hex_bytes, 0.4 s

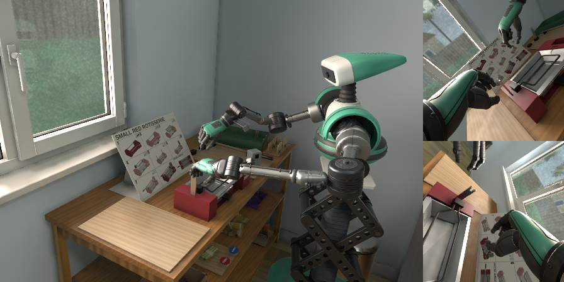R 2 558 1334, -34 93 17, -75 -16 -64, 10, tips 15 29 124, 15 65 125, 7 43 74, -10 40 66, -22 39 60. L 5 586 1085, -24 90 35, 53 43 -73, 26, tips 15 -39 125, 21 -80 126, 4 -80 125, -12 -81 122, -28 -83 109. Base. Camera 789, 2 37 93, 100 -5 0

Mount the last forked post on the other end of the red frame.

800800800800800800E50800800800800800800800800800800800800800800800800800800800800800BAC8008008008008008008008008008008008008008008007D37EE7C8
